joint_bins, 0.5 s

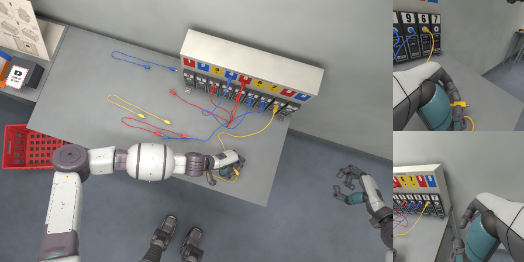R joints 45 73 -44 98 101 -46 19, 651 -402 264, -8 59 -80, 100 5 -7, 13, tips 24 35 133, 26 82 135, 9 54 92. L joints 55 38 -84 103 37 -29 71, 550 -88 31, -20 -56 -80, -94 34 -1, 2, tips 25 -39 133, 28 -67 136, 9 -56 79. Torso joints 566. Base. Camera 463 57 1286, 14 7 -99, 43 -90 -1

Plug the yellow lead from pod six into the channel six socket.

128 128 128 128 128 128 128 28 128 128 128 128 128 128 128 128 128 121 131 141 137 120 118 142 0 129 120 124 130 136 123 128 128 128 128 128 128 128
